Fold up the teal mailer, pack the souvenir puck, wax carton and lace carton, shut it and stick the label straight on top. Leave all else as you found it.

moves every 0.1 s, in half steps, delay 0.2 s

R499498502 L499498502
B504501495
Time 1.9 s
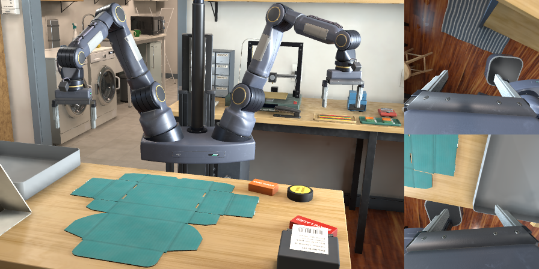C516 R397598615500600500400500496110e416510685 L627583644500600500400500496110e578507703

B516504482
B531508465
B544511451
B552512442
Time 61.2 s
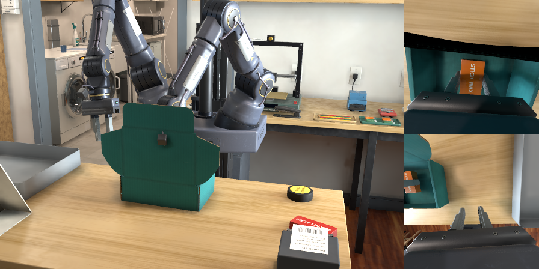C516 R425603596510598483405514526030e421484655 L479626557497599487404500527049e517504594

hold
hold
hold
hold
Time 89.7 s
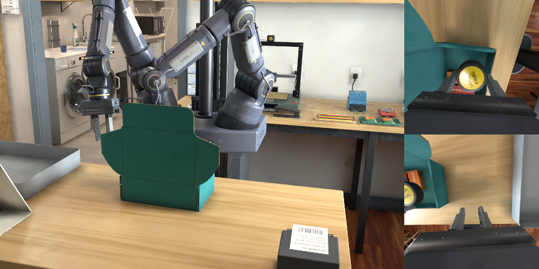C516 R425603596510598483405514526030e421484655 L465609571500600500528500596068e527503591

L502584494
L506566496
L507550499500502500515
L506526500
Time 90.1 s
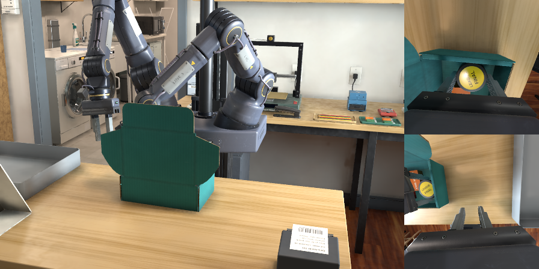C516 R425603596510598483405514526030e421484655 L464627569500600500528500596068e518513586

hold
hold
L502500501
hold
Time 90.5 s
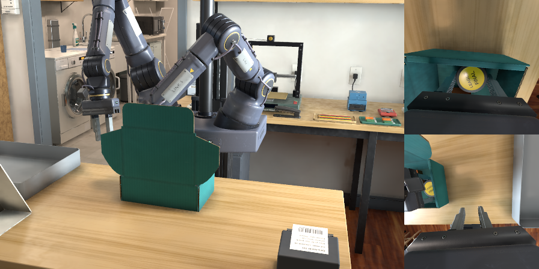C516 R425603596510598483405514526030e421484655 L464632569500600500529500596076e516517584

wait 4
L504498501
hold
hold
L502498501
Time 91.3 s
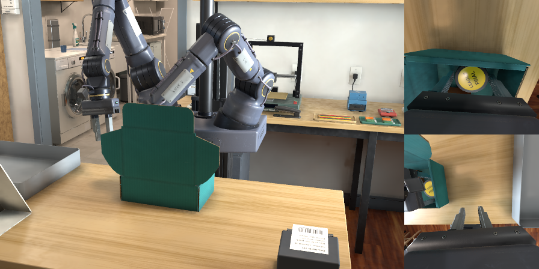C516 R425603596510598483405514526030e421484655 L465632569500600500529500596083e516517584

hold
R504494500500498500504 L502492501
R517474490499484502500 L501466503
R532450479499468504511 L501436503
R544428470498454506500 L502410501
R551416465496444505511 L506400500499500502495
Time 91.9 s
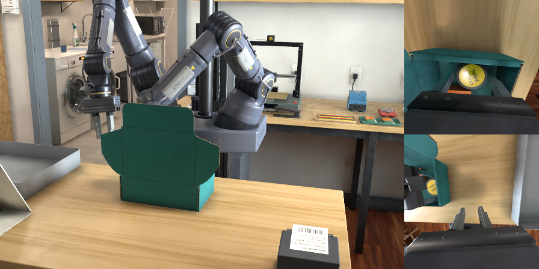C516 R427599594510598483403513519031e421484656 L465627569500600500529500596083e518515584

R557410460496440505500 L533406492500500504500
R557412460498440506507 L564426485503498510500
R557414456498440506500 L589448478506498513500
R555418449498442506507 L599462475507500516495
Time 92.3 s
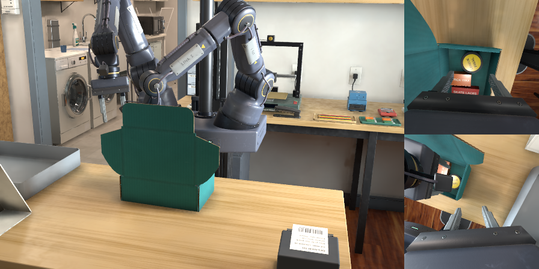C516 R438582586513598486403509479055e423482661 L469608568498600500529500596082e527504589

R553424437496442505500 L606466472506500517500
R549436427497444503504 L603468475504500517495
R543448416499448504500 L603466475505500515500
R537460407499452504504 L603466475505500515495
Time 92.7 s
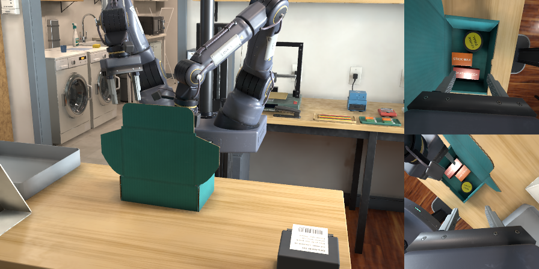C516 R448567576514598489417505444062e425483655 L487601563487599504528500596073e550497592

R534470399496454505500 L604466473506500517500
R530474398496456505504 L603466470506500517495
R530476400497458503500 L593464458506498517500
R526480405497460503500 L576464445507500520495
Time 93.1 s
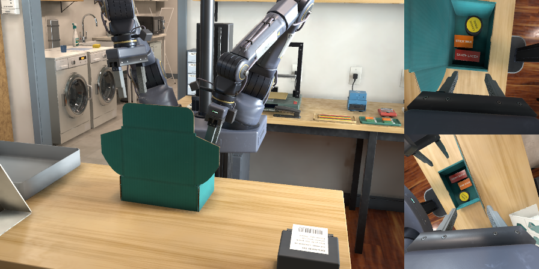C516 R456557554514599494447502416074e428489636 L511593556474596508528500596058e571495599

R518502428497470503500 L540470421506500522500
R512522455497482501500 L506476405506500522495
R503522482497492501500 L481482413505500519500
R497510497 L477488435505500515495
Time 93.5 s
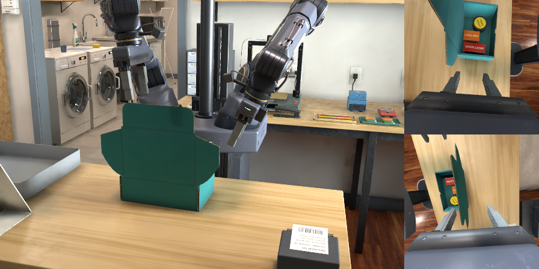C516 R462556537513599496470500405074e436501616 L524586542460591512527500596048e581498600

L484492465
L494496489499498502495
hold
R499498502
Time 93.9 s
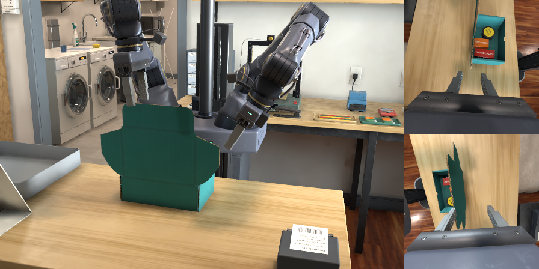C516 R462558535513599496472500404074e437503614 L521584530452586515528499596038e580508589

L499498502500500500500
hold
hold
L499498504500500500497
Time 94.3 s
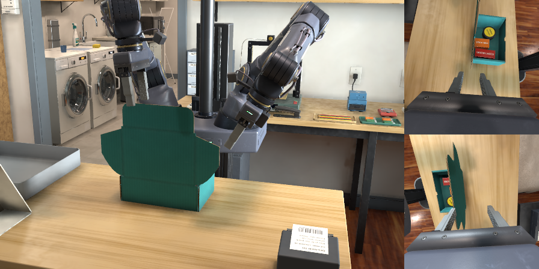C516 R462558535513599496472499404074e437503614 L521584530452586514527499596038e580508590

hold
R498498506 L497498503
R496498505
L497498503
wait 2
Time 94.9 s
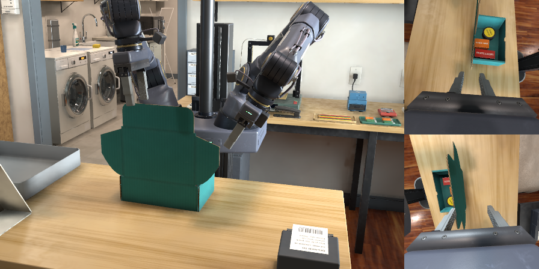C516 R462558535513599496472499404074e437503614 L521584530452586514527499596035e580508589

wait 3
R500512504
R504524506501500498500
R504524510
R505516519497500501500
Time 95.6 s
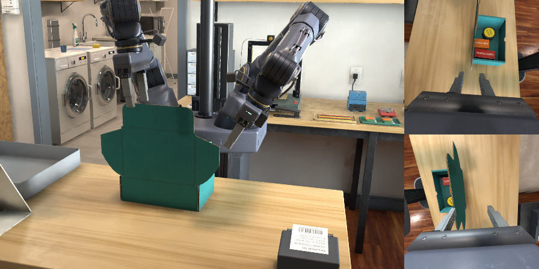C516 R462560535513599496472500404074e437503614 L520584530452586514527499596035e580508589

R510514539493500501500
R515516554490500503500 L499500502
R515524560492500503500
R515532558495500502500
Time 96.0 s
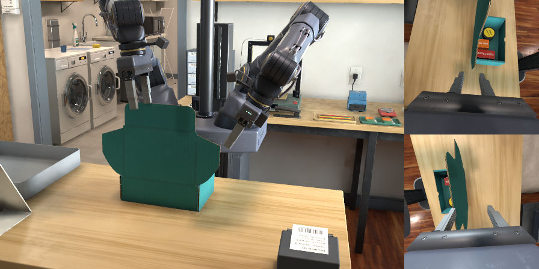C516 R464561541513599493472497404074e435499618 L520584530452586514527499596035e580508589

R514544555495500502500
R513558553492500503500
R511578543490500503500
R507582531490500503495
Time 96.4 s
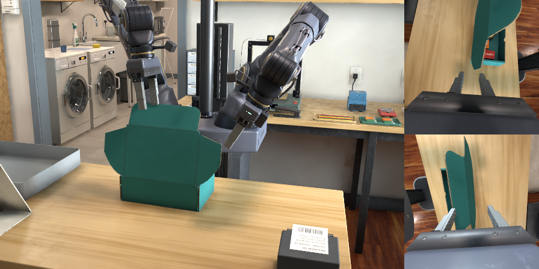C516 R467566553512599491472495404075e432492628 L520584530452586514527499596035e580508589

R502576516
R498570499497500503480
R493562484497500501500
R491552475498500499475
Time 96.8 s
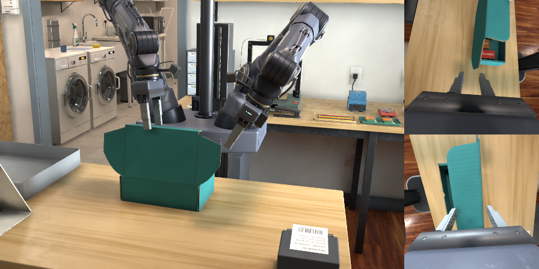C516 R469583558511599487472490405065e431491630 L520584530452586514527499596035e580508589

R490540472
R491530475500500500490
R493518484499500502480
R496508490
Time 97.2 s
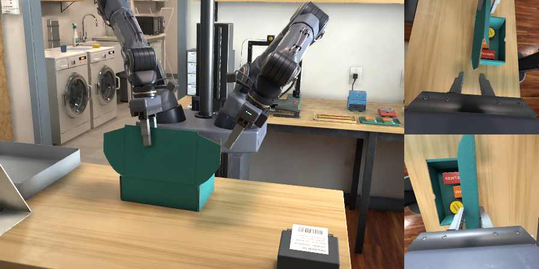C516 R467592553511598486471490405033e432496623 L520584530452586514527499596035e580508589

hold
R497500501500500500497 L499498504
R499500502500500500493
R499500502500500500494
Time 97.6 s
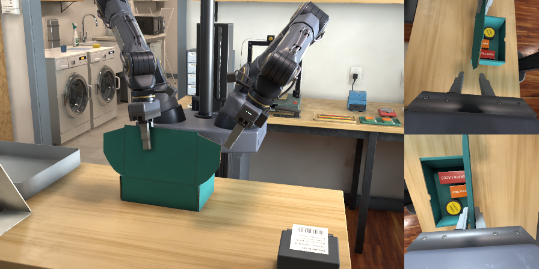C516 R467594550510599486471489405012e432498621 L520584530452586514527499596035e580508589

R499500502500498500495
R499500502500498500495
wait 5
R498498499500500500526
R498496499500500500540
R501488509500500500540
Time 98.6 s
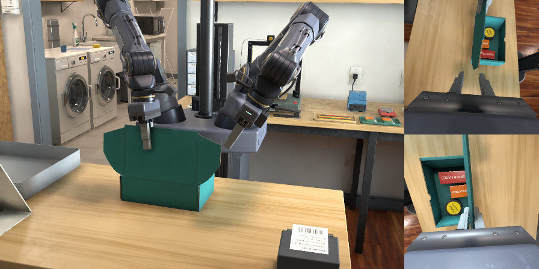C516 R467594550510599486472490405010e432498621 L520584530452586514527499596035e580508589

R506478522501500498540
R508464527503498499540
R505450524504498500540
R504438517505500498540
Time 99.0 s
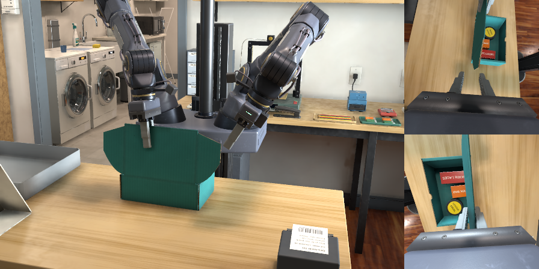C516 R467592552511599487471491405023e432497622 L520584530452586514527499596035e580508589

R496434509505500498525
R475440507502500494500
R449454509499500491500
R420476511497500481489
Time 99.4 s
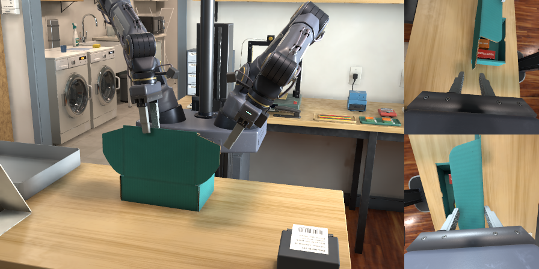C516 R468581555512599491472494404066e431493627 L520584530452586514527499596035e580508589

R399494509494498472480
R391502508494498467500
R391504508494498467488
R402514508493498469500 L496502505498500499500
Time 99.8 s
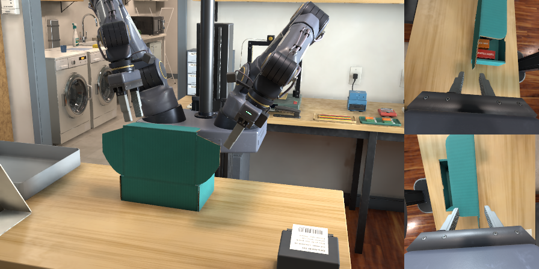C516 R453575557524596489472496404058e420493635 L520584530452586514527499596035e580508589

R415530507493498474490 L494504510497500501500
R448548505496498483500 L491506511496500500500
R482554501 L493506512
R502538501
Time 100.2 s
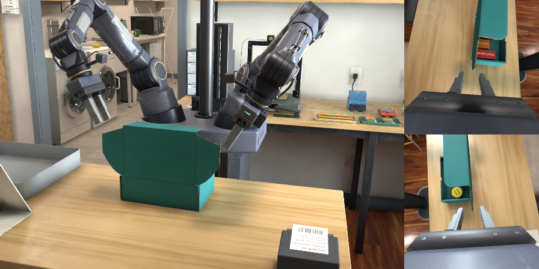C516 R432578558545588485473498404035e406498640 L519585531452586513527500596035e580507590

L500500504499500502500
hold
L499498502
hold
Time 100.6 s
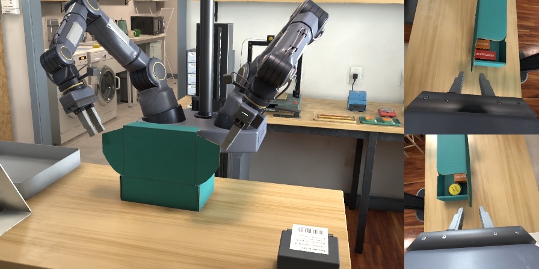C516 R429586558548587485473498404035e403502638 L518586532451587512527502596035e580506591

hold
hold
R502498501 L502500501
hold
hold
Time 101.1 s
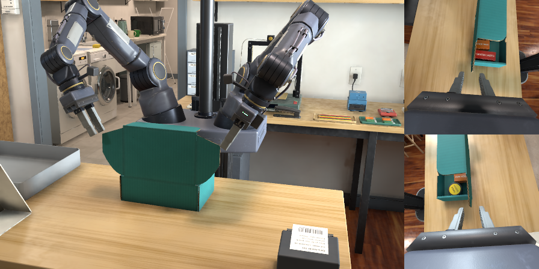C516 R429586558548587485473498404035e403502638 L518586532451586512527502596035e580507591

hold
R511520504496502500500 L487518510496500500500
R522538505493502501488 L477538514493500501489
R525544502 L474544516493500501500
R521536496497500501474 L479536509497500501474
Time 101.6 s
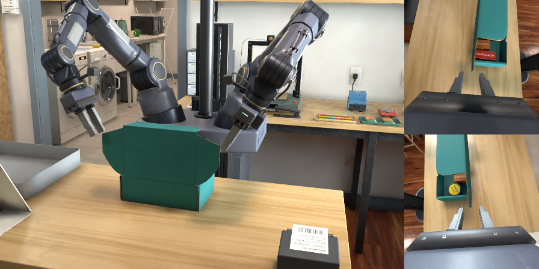C516 R430587558547587484472497404035e403502638 L518587532451586511527503596035e580507590

R514526497 L486522503
R506512500 L493512501
R502502501
R501500503 L500500504
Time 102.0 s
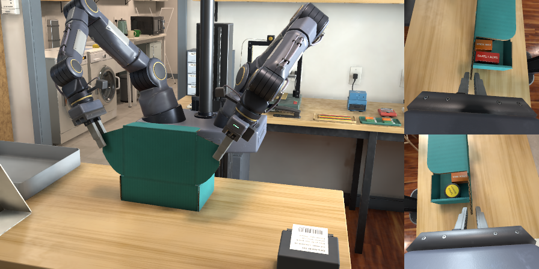C516 R435595557547586481472494404011e403504635 L513595534450586509527505596009e579509588

hold
R501498503500500500491 L499498502498500499491
hold
L501498503500500500500
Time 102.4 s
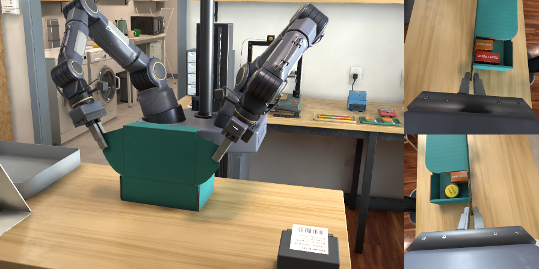C516 R435596557547586481472494404009e403504635 L513596534450586509527506596009e579509588

hold
hold
hold
hold
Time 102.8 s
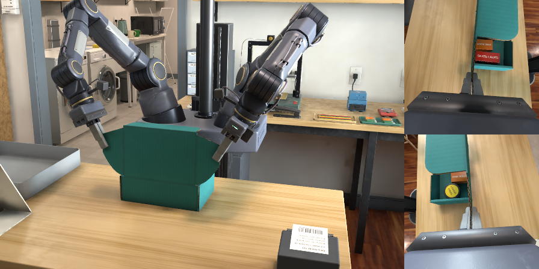C516 R435596557547586481472494404002e403504635 L513596534451586509527506596002e579509588

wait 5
R500500500497502501500 L501498498497498501500
R497500497497504501500 L500500496497496503500
R496500490496508500500 L498500488495494502500
R494500483493510501500 L496500483492490503500
R493502480488516502500 L495502481489484506500
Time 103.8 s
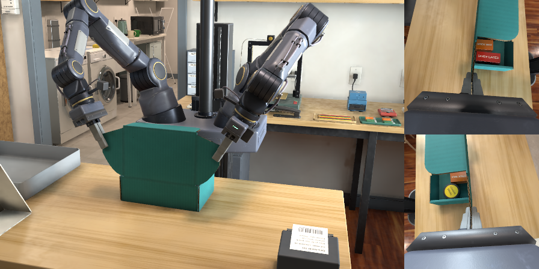C516 R435596556546586480470493405002e403504635 L513596534450586507526507596002e579509588

R494502483484522502500 L495502481484478508500
R496504483480530501500 L492504482483470510500
R499506487481538499500 L492506488484462513500
R504508495483548495500 L492508499488452514500
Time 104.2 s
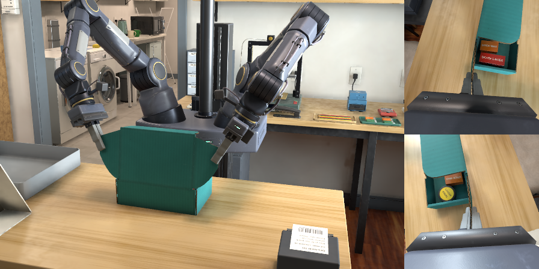C516 R434596552542584466459485410002e403503636 L511596530447584494513515598002e580508589

R513510505484558491500 L492510510491444516500
R521510513486566486500 L487510521495434517500
R528510516490572483500 L484510530501430520500
R534508516490574481500 L480508533503426520500
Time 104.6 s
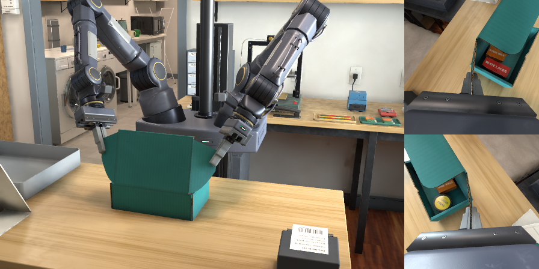C516 R435598552529577443429478434002e405499640 L510598530445577468475522594002e582504594

R538506513493576480500e565482462 L476506531504426521500
R540504508494574478500 L472504527506426522500
R537504504493572480500 L469504524506430522500e419490491
R535504503492564484500 L472504521503438520500e436504483
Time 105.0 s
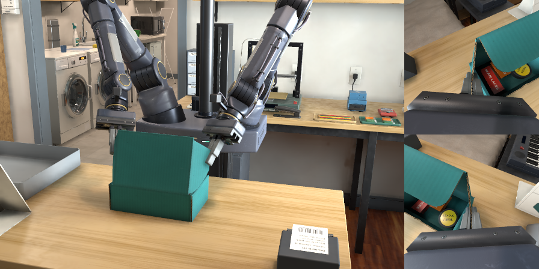C516 R442600555503571429402487483002e416494636 L506600536459571442427513567002e569496598

R531506504486554486500 L477506519497448518500e447516472
R523514507478540491500 L484514519486460518500e457532457
R515522510470524499500 L493522519475476518500
R509528515463512507500 L500528517466488514500
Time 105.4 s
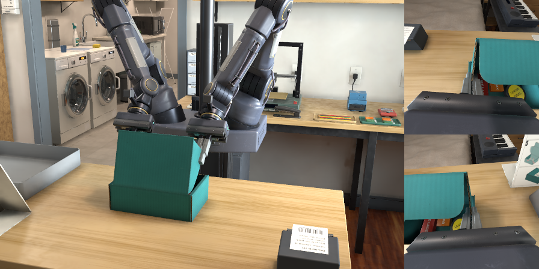C516 R449601555479566428404500528002e427496626 L501601540478566428404501530002e555495595

R505530515463504511500 L503530514463496511500
R503528514465500512500 L504530512464502509500
R502526512469498513500 L504526510467504506500
R501520509476494512500 L505520509473504504500
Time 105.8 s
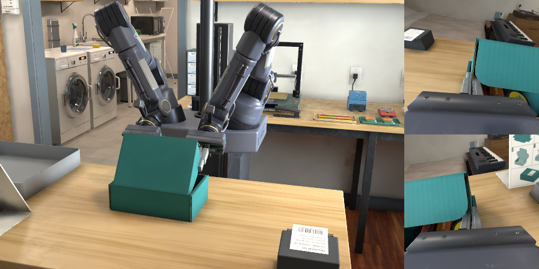C516 R450607558471544415406504534002e433509610 L500607543478544413403496523002e546509581

R497512507485494511500 L504512506483504500500
R498504506 L503504503490504498500
hold
hold
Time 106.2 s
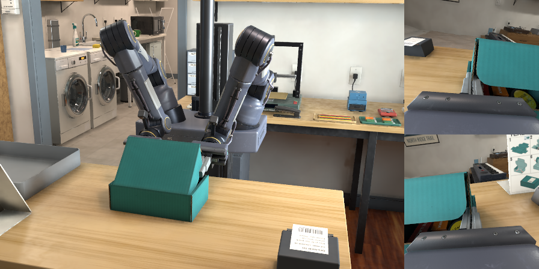C516 R450611560472528408404501530002e439522600 L501611545474528408404498527002e539524572

R500498500500500500500
hold
hold
R501498503498500499518
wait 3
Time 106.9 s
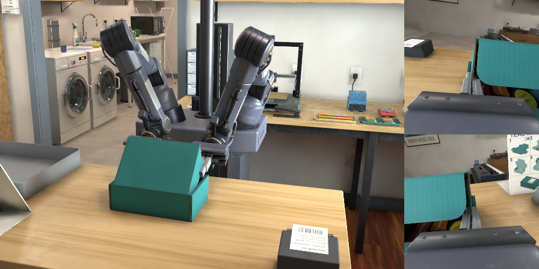C516 R450611560472528408404501529002e439523599 L501611545473527408404499527002e539525572

hold
hold
R500498504
R508492527
R514484551500500500503
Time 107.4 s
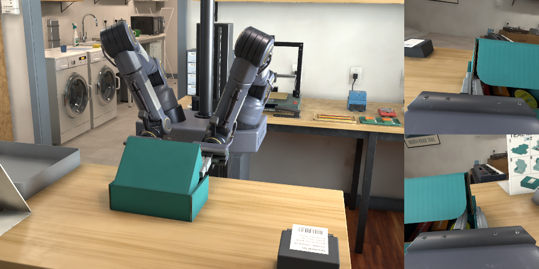C516 R450611560472528408404502529020e439523599 L501611545473528408404499527002e539525572

R506480559505500493500
R492478551512498486510
R468480526521494470500
R453480505529492460510
